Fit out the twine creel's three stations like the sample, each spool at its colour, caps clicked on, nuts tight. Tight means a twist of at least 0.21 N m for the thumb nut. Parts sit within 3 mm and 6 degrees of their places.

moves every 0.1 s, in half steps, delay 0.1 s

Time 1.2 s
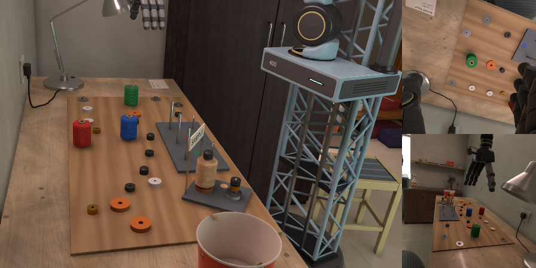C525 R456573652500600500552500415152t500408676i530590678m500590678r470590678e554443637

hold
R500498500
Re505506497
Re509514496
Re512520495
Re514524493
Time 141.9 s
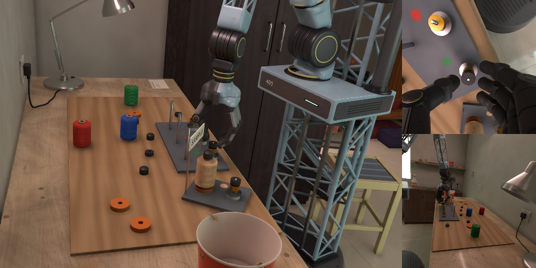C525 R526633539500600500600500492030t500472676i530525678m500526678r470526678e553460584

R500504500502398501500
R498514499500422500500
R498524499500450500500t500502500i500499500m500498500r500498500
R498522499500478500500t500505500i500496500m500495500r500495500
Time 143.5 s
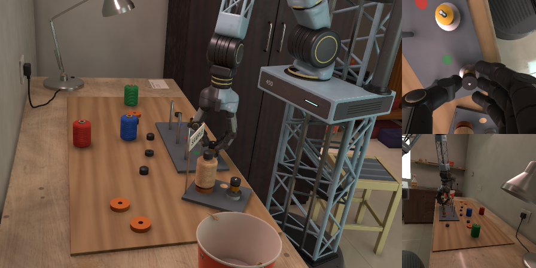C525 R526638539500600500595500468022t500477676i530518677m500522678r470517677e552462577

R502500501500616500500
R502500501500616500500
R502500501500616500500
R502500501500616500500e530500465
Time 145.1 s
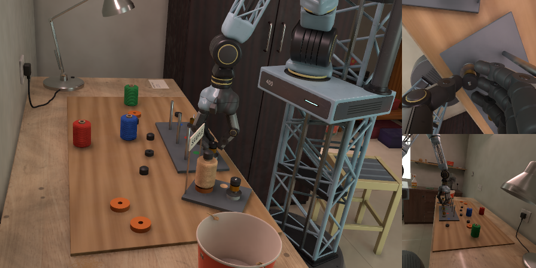C525 R526638539501600500412501547022t500478676i530517677m500523679r470515677e576465549

R498500501499610502500
R498502501500610500500
R498502501500608500500e540522453
R497502503500606500500
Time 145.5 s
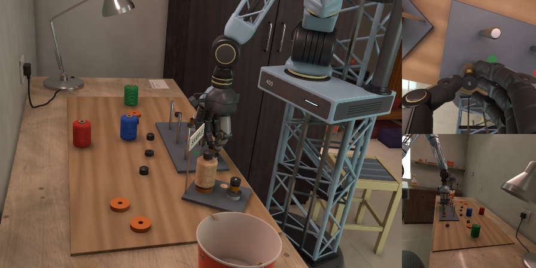C525 R526638539500600499471501596022t500478676i530517677m500522678r470515677e584468541

R499502504502604501500
R499502504502602501500
R499500504500600500500
R499502504500598500500r500501500
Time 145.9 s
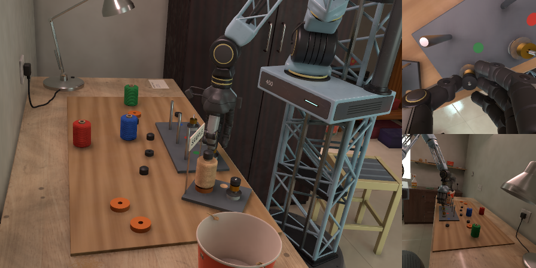C525 R526638539500600500534500594022t500477676i530517677m500522678r470515677e590472534

R499502504500598500500t500505498m500495499e537534454
R501502504502596501500t500502500m500498500r500501500
R501502504502596501500t500499500m500501500
R501502504500572500500i500501500
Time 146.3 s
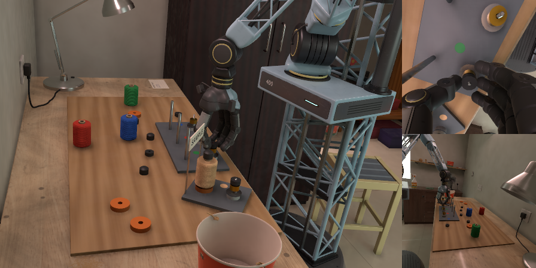C525 R526638539499600500591501542023t500476677i530517677m500523679r470516677e599479524

R501502502500536500500t500499500i500502500m500501500r500501500
Rm500501500
R499500502t500498499i500504500m500503500r500503500
Rt500496499i500505500m500504499r500507500
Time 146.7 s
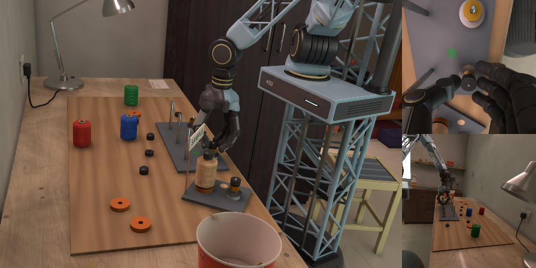C525 R526638539499600500596501527027t500474677i530519677m500524679r470517677e600481522

Rt500496499i500505501m500502500r500507501
Rt500498500i500504501r500506501
R500496500500498500500m500499500
R500488500500496500500t500501500i500502500
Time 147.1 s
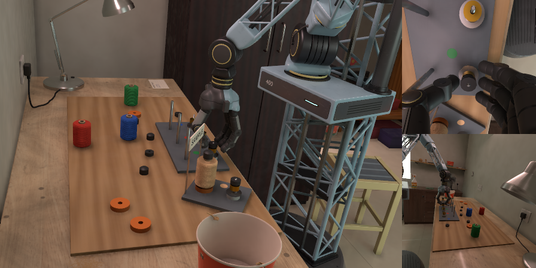C525 R526638539499600500596501528032t500471676i530524678m500526679r470524678e600481522

R502482501500486500500r500501500
R504478501500474500500
R502482501500450500500
R502490501500422500500e480470536
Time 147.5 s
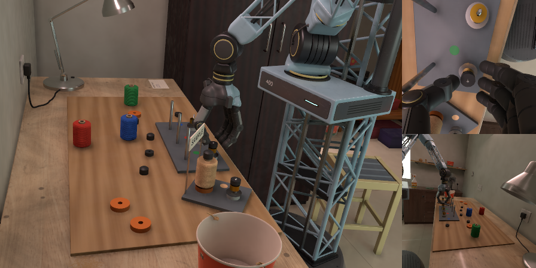C525 R527634539499600500589501546031t500472676i530525678m500526678r470525678e601476527

R499498502500406500500
R500500500500400500500
R498500499500400500500
R500500500500398500500
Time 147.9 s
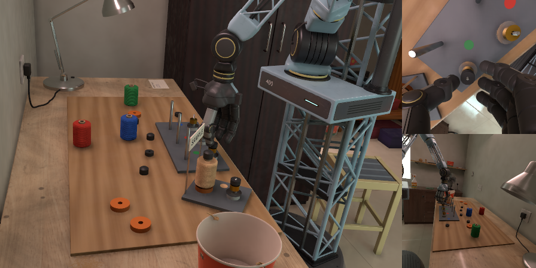C525 R527634539499600500538501593031t500472676i530526678m500526678r470525678e593470536

R500500500500398500500
R500498500500396500500
R500498500500396500500
R500498500500394500500e469484537
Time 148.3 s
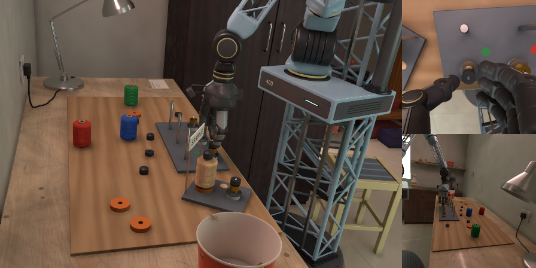C525 R527634539500600500464500593031t500472676i530526678m500526678r470525678e586465545

R499500502500392500500
R499500502500390500500
R500500500500390500500
R500498500500390500500
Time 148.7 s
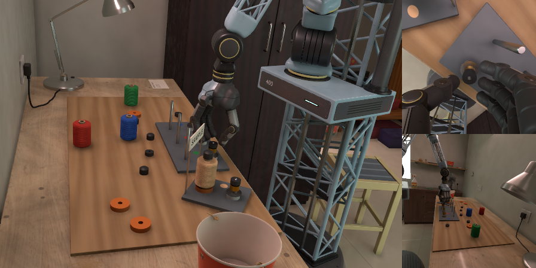C525 R527634539500600500413500549031t500472676i530526678m500526678r470525678e581463551

R500498500500392500500
R498500499500392500500
R500500500500392500500
R500500500500390500500
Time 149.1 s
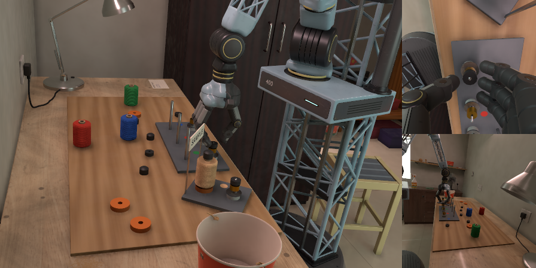C525 R527634539500600500407500464031t500472676i530526678m500526678r470525678e573460561

R500498500500390500500
R500500500500392500500e477498525
R500500500500392500500
R500500500502390501500
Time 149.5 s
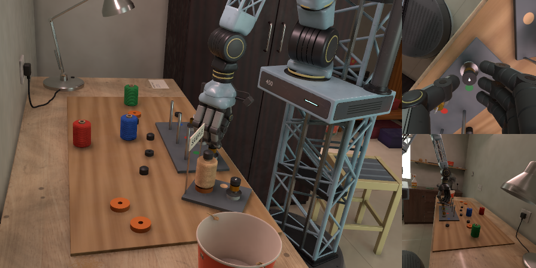C525 R527634539500600500460500408031t500472676i530526678m500526678r470525678e568459566

R499500502502390501500
R500500500500392500500
R500500500501392498500
R499498502500392500500
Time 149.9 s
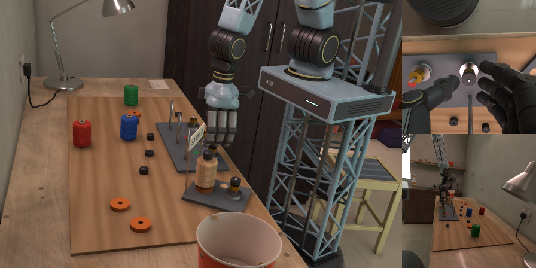C525 R527634539500600500538500407031t500472676i530526678m500526678r470525678e562459573

R500500500500390500500
R500500500500390500500
R498502499500396500500e475504522
R494514498500420500500
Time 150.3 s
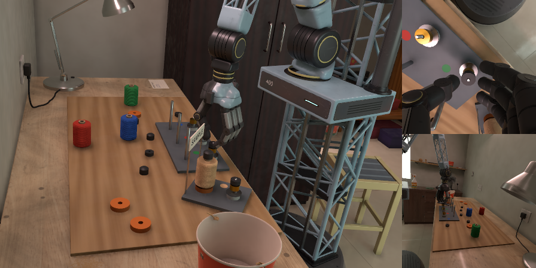C525 R526634539500600500592500461031t500472676i530526678m500526678r470525678e557460579

R493528496500448500500t500502500i500499500m500498500r500498500
R492526498500474500500t500506500i500495500m500494500r500495500
R496516499t500509500i500492500m500495500r500491500
Rt500511500i500489500m500499499r500490500
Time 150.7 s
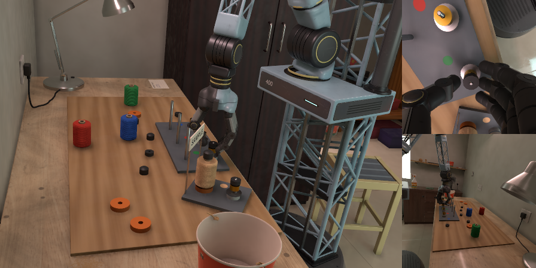C525 R525638539500600500599500485026t500476676i530522678m500525679r470521678e551463577

Rt500506500i500495500m500500499r500495500
Rt500499499i500495500r500496500
Rt500505498i500500499m500494499r500499499
R502502501500508500500t500513495i500496498m500489498r500495498
